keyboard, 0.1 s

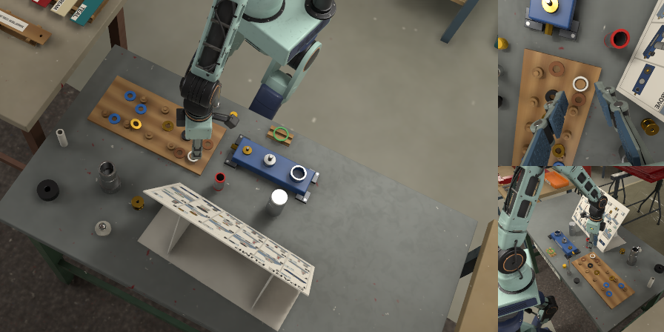R 36 1389 672, 1 100 1, 6 1 -100, 46. Base. Camera 1495, 11 91 40, 99 -12 0

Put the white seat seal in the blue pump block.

> f9 w1 e1
